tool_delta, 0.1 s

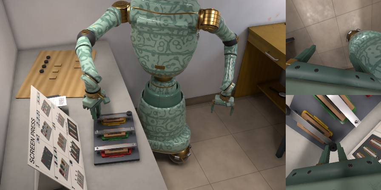R -216 882 981, 1 100 0, -47 1 -88, 24. L 512 1217 1379, 0 100 -1, -97 0 24, 110. Base. Camera 1744, 0 61 79, 100 0 0

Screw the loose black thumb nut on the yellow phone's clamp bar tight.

R500500500500500557497 L500500500 B500500500
